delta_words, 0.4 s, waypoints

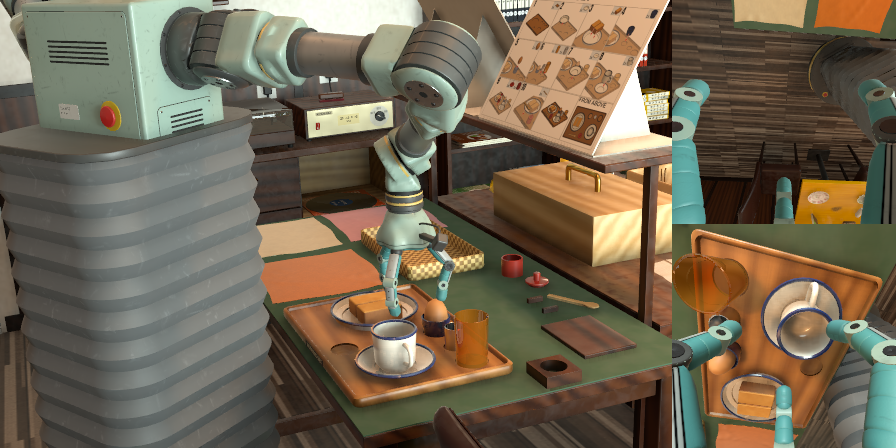R 84 568 1400, 0 100 0, -100 0 -3, 89, tips 0 -52 146, 45 26 146, -46 27 146. L -404 218 2016, 0 100 0, 79 0 -61, 142, tips 0 82 147, 71 -41 147, -71 -41 147. Base. Camera 702, -2 30 95, 100 6 0

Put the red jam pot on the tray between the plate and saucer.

R right 67 up 41 away 28 ccw 31 open 1t500500500i500500500m500500500 L right 0 B500500500
